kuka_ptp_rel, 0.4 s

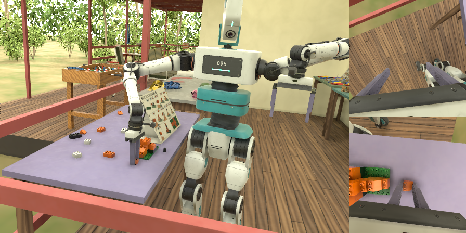R joints 73 48 -104 86 -101 63 -55, 470 -293 14, 0 0 -100, 99 13 0, 31. L joints -3 114 12 124 114 -84 36, 329 362 326, 0 0 -100, 0 -100 0, 128. Torso joints 398. Base. Camera 1623 412 618, -88 -39 -26, -42 91 7

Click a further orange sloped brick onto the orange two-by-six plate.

R: PTP_REL {A1 2.90, A2 2.87, A3 1.54, A4 5.15, A5 0.47, A6 4.06, A7 10.15}
R: GRIP(0.0)
L: PTP_REL {A1 -0.07, A2 0.04, A3 0.05, A4 -0.03, A5 0.02, A6 0.03, A7 -0.01}
